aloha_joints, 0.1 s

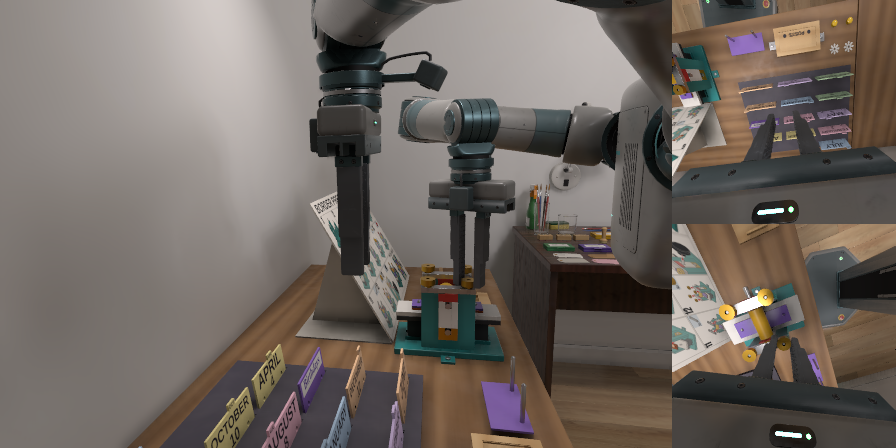R joints 99 4 -91 125 -83 85 49, 354 68 139, 0 0 -100, -95 31 0, 24. L joints 125 66 -108 126 -71 93 -111, 450 349 238, 0 -1 -100, -18 98 -1, 33. Torso joints 663. Camera 281 793 363, 39 -90 -17, -92 -39 -3
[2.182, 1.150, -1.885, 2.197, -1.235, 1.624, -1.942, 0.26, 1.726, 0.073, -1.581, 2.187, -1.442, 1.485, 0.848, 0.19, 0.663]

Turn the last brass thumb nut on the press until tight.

[2.184, 1.150, -1.883, 2.195, -1.232, 1.627, -1.944, 0.26, 1.765, 0.071, -1.610, 2.182, -1.423, 1.438, 1.466, 0.00, 0.662]
